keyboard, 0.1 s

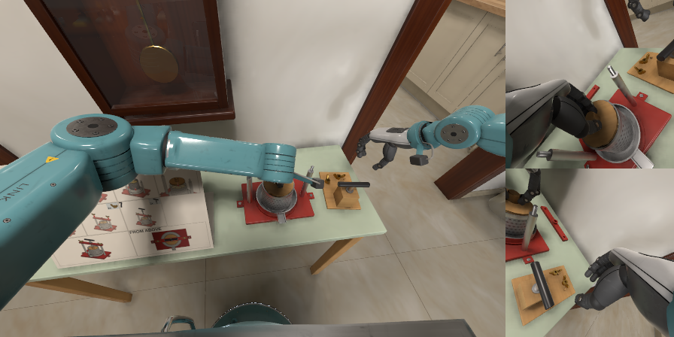R 343 449 386, 0 100 0, -47 0 88, 38, tips 15 20 125, 21 73 125, 4 74 125. L 80 478 335, 4 100 0, -13 0 -99, 14, tips 16 -30 124, 21 -59 126, 4 -60 125. Base. Head -2 52. Camera 602, 0 79 62, 100 0 0

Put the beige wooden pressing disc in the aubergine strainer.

R> x1 L> f7 x14
